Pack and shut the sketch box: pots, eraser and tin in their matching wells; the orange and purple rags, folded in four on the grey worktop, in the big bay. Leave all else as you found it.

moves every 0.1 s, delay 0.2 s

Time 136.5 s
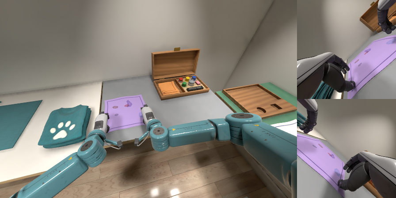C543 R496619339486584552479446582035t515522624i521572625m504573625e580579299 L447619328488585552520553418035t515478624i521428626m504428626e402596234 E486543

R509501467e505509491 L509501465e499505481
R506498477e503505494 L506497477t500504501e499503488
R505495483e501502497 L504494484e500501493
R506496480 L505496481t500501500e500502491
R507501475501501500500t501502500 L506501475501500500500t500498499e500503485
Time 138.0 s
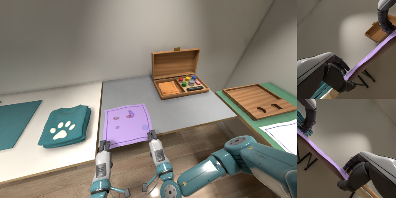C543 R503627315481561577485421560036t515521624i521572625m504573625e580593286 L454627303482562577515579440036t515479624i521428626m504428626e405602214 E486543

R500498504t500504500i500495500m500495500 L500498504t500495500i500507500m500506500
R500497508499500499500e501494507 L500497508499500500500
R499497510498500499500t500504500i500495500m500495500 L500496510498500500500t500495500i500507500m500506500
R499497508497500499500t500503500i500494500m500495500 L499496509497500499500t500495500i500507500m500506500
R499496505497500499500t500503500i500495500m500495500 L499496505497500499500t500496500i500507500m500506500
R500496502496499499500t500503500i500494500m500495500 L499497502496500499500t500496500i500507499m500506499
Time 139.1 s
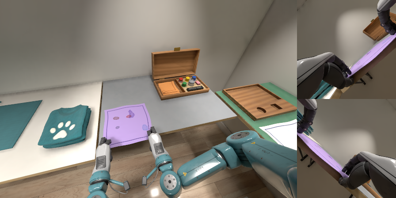C543 R502625318483569570483428567013t516530624i521558626m504559625e582589289 L454625306483569570517572433007t516467625i521445626m504444625e404601217 E486543

R500497499495500499500t500504500i500493499m500495500 L500498499495500499500t500495500i500506499m500505500
R500498500496500499500t500505500i500493498m500495500 L500498500496500499500t500494500m500506500
R500499501t500505500m500494500 Lt500493499i500503499
R500500501499500500500t500505500m500494500 L500500500498500500500t500492499
Rt500506500 L500501500499500500500t500491497i499506498m500504498
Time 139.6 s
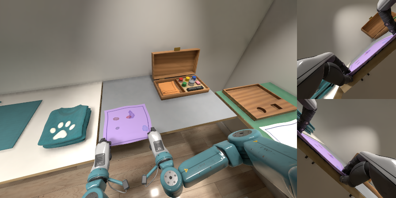C543 R502624318484575565482433572000t515535624i521549625m504552626e583588290 L454623306484575565518567428000t515462625i521449626m504451626e403600218 E486543

Rm500497499 Lt502481493i498513495m501507496
Rt501512496i499493498m501494497 Lt503472488i498519492m501510494
Rt502522491i498486494m501490494 Lt503470487i498520491m501511494
Rt503529487i497480491m501487493
hold
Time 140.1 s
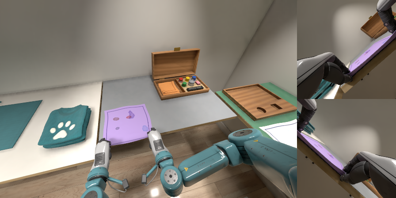C543 R502623318484575564482434573000t515538625i522550626m504550627e583588290 L454623306484575564518566427000t514461625i520450625m503452626e403600218 E486543

hold
Li497519491
hold
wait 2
R499497504496500499500 L498497504496499499500t503470486
R498490511490500497500 L497490510491499498500
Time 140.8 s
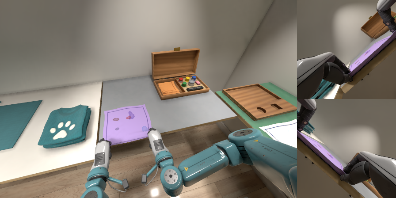C543 R502623318484575565482433572000t515538625i522548625m508549627e583588290 L454623306484575564518566427000t515461625i522451625m502453625e403600218 E486543

R495478522483500495500m497489494e500477520 L494479520484500496500
R493468531477500494500t503527488i497484492e498468528 L492471528478500494500t503471487i497518491
R492468537472500493500e494463530 L492470534472500493500
R491473541470500493500t503527488 L492474537470501493500t503471487i497519491
R488485549475500494500t503528488i497483492 L490484545475501494500t504470487
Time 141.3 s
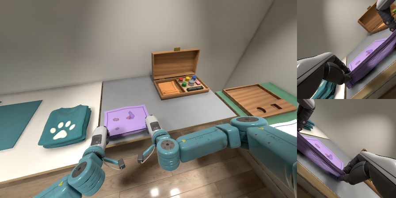C543 R500612329492593536477463590000t515539625i522548625m508549626e582576301 L451613316491593536523538410000t515461625i521450626m503455625e403596235 E486543

R486498555481500496500 L488496553481500495500
R487509552486500497500 L488508551486500496500e513480537
R490515544489500498500 L489514544489500497500e512482529
R491518537491500498500 L490517536491500498500
R493518532492500498500 L492518531492500498500
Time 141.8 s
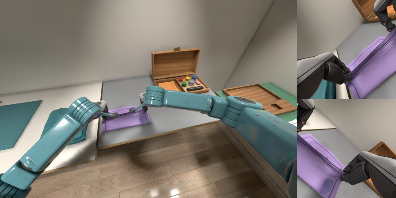C543 R493612354499600502476497597000t515538625i520548625m508548626e571566309 L445612340499600503524503403000t515460625i521450626m503455625e410585258 E486543

R495516525494500498500 L494516525493500498500
R496513518496500499500 L496512518495500499500
R498507510 L498507509
L499504503500499500500
hold
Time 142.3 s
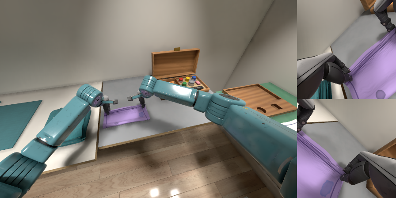C543 R491619365502600492476508597000t515538625i520548625m508548626e561566310 L443618351502600491524491403000t515460625i521450626m503455625e416580266 E486543

hold
hold
R500501500
Rt503524490i499486494m497491495 Lt503475489i498517493m502505497
Rt502508496i500501499m497503498 Lt502492495i499502498m501493499
Rt501490499i501517501m497519499 Lt501512499i500484500m499479501
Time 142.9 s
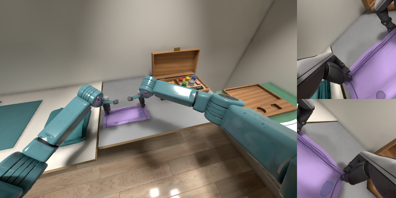C543 R491619365502600493476508597000t514538625i520548625m507548626e561566310 L443619351502600492524491403000t514460625i521450626m503454625e416580266 E486543

Rt501483500i501523501m499522500 Lt501519500i500479500m500472503
Rt501481500i501523498m499518500 Lt501521500i500479499m501479500
Rt500489500i500513499m500510500 Lt500512500i500489500m502491499
Rt500497500i500504500m500504500 Lt500504500i500497500m501499499
hold
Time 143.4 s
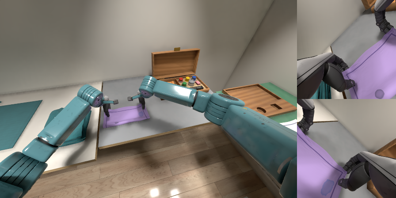C543 R491619365502600492476508597035t515521624i521573625m504571625e561566310 L443619351502600492524491403037t515479624i521427625m504427625e416580266 E486543

R499499503502500500500 L499499502502500500500t500499500
R498498509505500501500e500497502 L498498507505500501500
R497494513508500502500 L497496512508500502500
R497488516510500503500 L496492516511500503500
R497483512509499502500 L497485514510500502500
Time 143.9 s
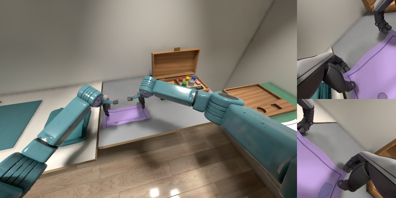C543 R490617369500600499476501597036t515521624i521572626m504572625e561565311 L442618354500600498524498403036t515479624i521428625m504427625e416581266 E486543

R500480505505498501500 L499479506
R503484498501492500500 L501481499501497500500
R505492494499483499500 L503490496499490500500
R506500491498475498500 L505500493499482499500
R508504488497470497500 L507505489498476499500
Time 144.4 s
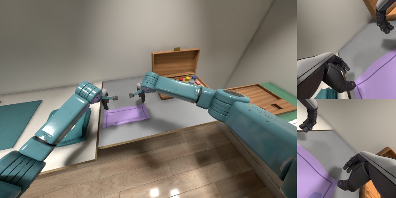C543 R490610371498600507463493593036t515521624i521572626m504572625e566562311 L441610357498600506531506405036t515479624i521428625m504427625e417579267 E486543

R509506486497467497500 L508508486498472499500e521503505
R509507486497467498500 L509509485498470499500
R509508486497467498500 L508510485498472499500
R510508486498467497500 L508510486497475499500
R509506486498468498500 L506508489498480499500
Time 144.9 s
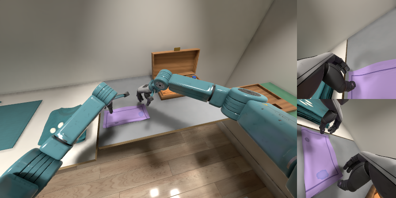C543 R495613364501600501418500557036t515521624i521572626m504572625e575561311 L446614350499600503572503431036t515479624i521428625m504427625e428582269 E486543

R508506487498470498500 L504505493499486499500
R506506490498475498500 L502503497499492500500
R504504493498483498500e494498502 L501501499
R502502496499491499500
hold
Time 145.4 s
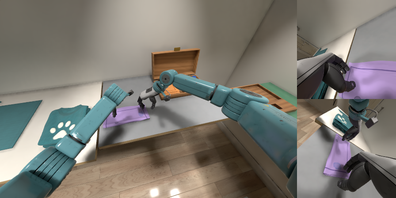C543 R499616358504600499401504513036t515521624i521572626m504572625e574561311 L448616346500600500586500449036t515479624i521428625m504427625e434582270 E486543

R500500499500499500500
hold
hold
R500507500500500499500 L500507500500500499500
R500514500 L500513499
R499517500500500499500 L500516499
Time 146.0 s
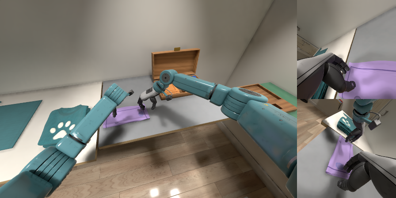C543 R499616357504600500401504510036t515521624i521572626m504572625e573561311 L448616347500600500586500449036t515479624i521428625m504427625e434582270 E486543

R499514500 L500514500
R499508499 L500509500
R501503499500501500500 L500503500500501500500
R504503493500505499500 L502502502500505500500
R506503485500510499500 L503502504500510500500
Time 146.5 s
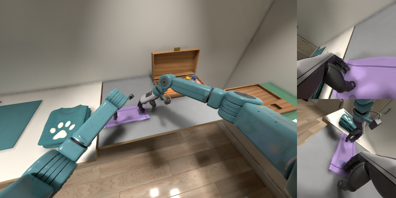C543 R498622357505600500401505510035t515521624i521572625m504572625e572563310 L448622346500600500586500449036t515479624i521428625m504428625e435584269 E486543

R509503477499515500500 L505502505500515499500
R510503472499520500500 L507502507500520499500
R508503466499523499500 L510502510499524500500e487498499
R506503462499526499500 L512502511499527500500i501499500
R503503461499528499500 L514502512500529499500
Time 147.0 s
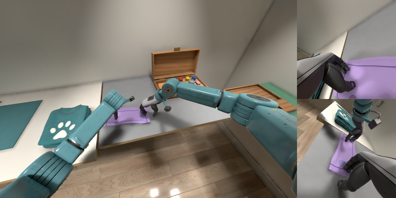C543 R502622347505600499406505535036t515521624i521573625m504573625e586564306 L450622349500600500571500429036t515479624i521428625m504428625e431584268 E486543

R499503460499530500500 L516502512500530499500
R495503461499532500500 L518502513500532499500t500500501m500498501
R491503463499533500500e483521496 L520501513500533500500
R487503466499532500500i500499500 L522502512500532500500
R484502469500531499500 L523502510500531499500t500499500
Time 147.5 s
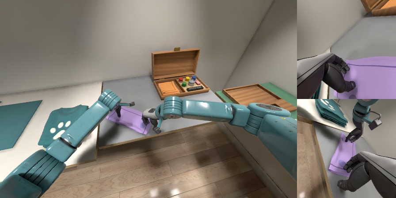C543 R501622328503600496437505578036t515521624i521573625m504573625e587572301 L458622356500600500524500403036t515479625i521428625m504428625e427581269 E486543

R482502473499530499500 L523502508500530499500
R480502477499528500500 L522502507500528499500
R480502483499525500500m500499501 L521502505500525500500i499500500
R482502487500522499500e460512495 L519502504500522500500
R485502490500517499500 L516502503500519500500t501499499
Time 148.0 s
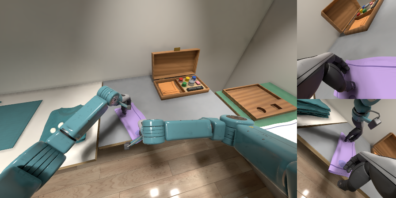C543 R492622314500600495486505599036t515521624i521573625m504573625e566584299 L469622360500600500471500404036t514479625i522427625m504428625e429576274 E486543

R488502493499513500500 L512502501500514499500
R493502496499508500500 L507502500500508499500t502498499m500498500
Rm500499500 L503500500t501499500
R499500499503499500500 L501494500499501500500i501500500
R500498498506497500500 L500487499m500498501
